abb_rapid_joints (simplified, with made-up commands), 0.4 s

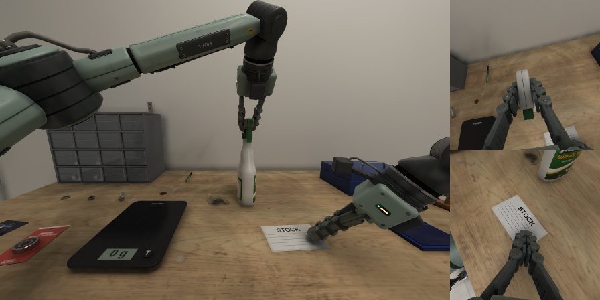R joints 0 112 15 133 -61 48 -4, 450 -201 26, 40 45 -80, 74 -67 0, 0. L joints 124 5 -80 71 -101 96 64, 631 -70 256, 67 0 -74, 0 -100 0, 24. Torso joints 227. Camera 162 0 263, 98 0 -19, 0 -100 0
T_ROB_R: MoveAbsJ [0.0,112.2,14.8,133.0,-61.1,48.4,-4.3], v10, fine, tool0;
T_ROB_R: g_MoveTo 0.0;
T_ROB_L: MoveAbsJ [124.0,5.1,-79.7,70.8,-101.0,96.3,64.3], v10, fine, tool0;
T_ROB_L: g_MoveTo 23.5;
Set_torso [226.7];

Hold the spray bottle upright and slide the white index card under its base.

T_ROB_R: MoveAbsJ [0.2,112.2,14.7,133.1,-61.2,48.4,-4.2], v10, fine, tool0;
T_ROB_R: g_MoveTo 0.5;
T_ROB_L: MoveAbsJ [124.4,5.1,-79.5,70.9,-101.1,96.3,64.3], v20, fine, tool0;
T_ROB_L: g_MoveTo 15.8;
